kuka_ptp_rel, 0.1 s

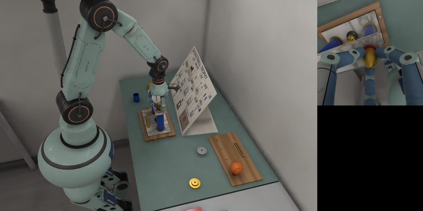R joints -18 15 126 -4 33 162, 348 118 200, 0 0 -100, -77 -63 0, 20, tips 0 -18 146, 15 10 146, -16 9 146. Torso joints 291. Base. Camera 173 -779 1010, 14 73 -66, 97 -22 -4

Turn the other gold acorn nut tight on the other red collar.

PTP_REL {A1 -0.06, A2 0.03, A3 -0.04, A4 -0.16, A5 0.04, A6 -5.94}
GRIP(6.8)
SET_thumb({thumb_x 0.0, thumb_y -4.9, thumb_z 2.0})
SET_index({index_x 6.0, index_y 3.1, index_z 2.0})
SET_middle({middle_x -5.1, middle_y 3.1, middle_z 2.0})
